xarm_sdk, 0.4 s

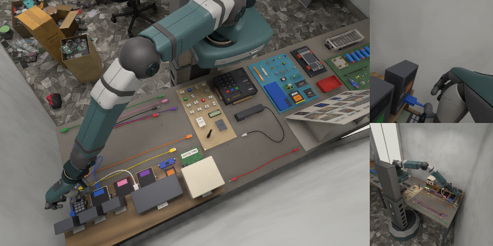R 377 -728 934, 40 -18 -90, -5 -98 18, 11, tips 18 29 106, 18 66 108, 6 43 74. Base. Camera 519 -356 1690, -33 18 -93, 40 92 3
arm.set_servo_cartesian([376.9, -727.6, 934.2, 168.8, -23.9, 1.5])
arm.set_gripper_position(98)
arm.move_thumb(17.8, 28.5, 106.2)
arm.move_index(17.7, 65.9, 107.5)
arm.move_middle(6.5, 43.3, 73.9)
base.move(0.0, 0.0, 0.0)

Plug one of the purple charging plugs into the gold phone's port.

arm.set_servo_cartesian([296.3, -709.0, 943.9, 171.4, -25.3, -6.5])
arm.set_gripper_position(85)
arm.move_thumb(17.9, 29.5, 106.5)
arm.move_index(17.8, 64.5, 107.5)
arm.move_middle(6.5, 43.2, 73.6)
base.move(-0.1, 0.0, -0.1)
